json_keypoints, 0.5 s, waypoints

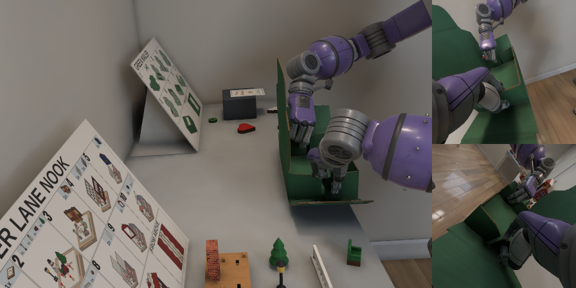R 514 -134 808, 22 5 -97, 2 100 5, 3, tips 15 31 107, 19 53 109, 7 45 58, -10 43 56. L 481 85 811, -13 -13 -98, -19 98 -11, 0, tips 14 -40 124, 24 -51 125, 7 -54 126, -10 -43 54. Base. Camera 707 864 1273, 2 -92 -40, -100 1 -7
{"right": {"points": [487.0, -139.3, 925.1, 513.4, -145.3, 807.7, 513.8, -122.2, 808.9], "thumb": [15.3, 31.0, 106.9], "index": [19.0, 53.1, 108.7], "middle": [7.4, 45.4, 57.9], "ring": [-10.3, 42.8, 56.0]}, "left": {"points": [497.0, 100.7, 928.7, 479.3, 94.4, 809.8, 483.1, 74.9, 811.9], "thumb": [14.0, -40.2, 123.7], "index": [24.0, -50.6, 125.3], "middle": [6.7, -54.3, 126.3], "ring": [-10.5, -43.3, 54.5]}, "base": [0.0, 0.0, 0.000]}

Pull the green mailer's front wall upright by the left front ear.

{"right": {"points": [490.7, -139.7, 922.0, 515.4, -152.5, 803.8, 516.1, -115.1, 805.8], "thumb": [16.7, 21.8, 106.2], "index": [17.3, 66.1, 107.7], "middle": [5.9, 44.3, 77.4], "ring": [-10.2, 40.4, 64.9]}, "left": {"points": [500.1, 101.7, 919.2, 480.5, 96.0, 800.5, 484.5, 76.5, 802.4], "thumb": [17.8, -58.9, 116.7], "index": [21.2, -41.9, 122.0], "middle": [5.5, -43.1, 120.3], "ring": [-10.4, -43.4, 55.4]}}
